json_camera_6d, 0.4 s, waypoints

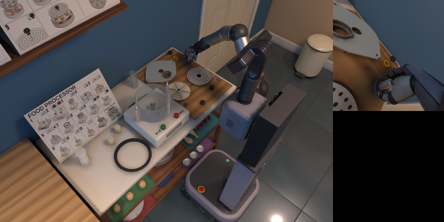R 146 -334 1773, 0 61 79, -73 -55 42, 24, tips 13 20 104, 20 56 105, 5 58 105, -8 34 55. Base. Camera 1257, 0 -61 -80
{"arm": {"position": [0.146, -0.334, 1.773], "rotation": [-0.687, 0.575, -0.445, -0.727, -0.546, 0.416], "gripper": 0.024, "thumb": [0.013, 0.020, 0.104], "index": [0.020, 0.056, 0.105], "middle": [0.005, 0.058, 0.105], "ring": [-0.008, 0.034, 0.055]}, "base": [0.000, 0.000, 0.000]}

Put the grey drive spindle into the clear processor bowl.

{"arm": {"position": [0.146, -0.332, 1.775], "rotation": [-0.686, 0.575, -0.445, -0.728, -0.546, 0.415], "gripper": 0.011, "thumb": [0.013, 0.027, 0.104], "index": [0.020, 0.047, 0.105], "middle": [0.005, 0.051, 0.105], "ring": [-0.008, 0.034, 0.055]}, "base": [0.000, 0.000, 0.000]}
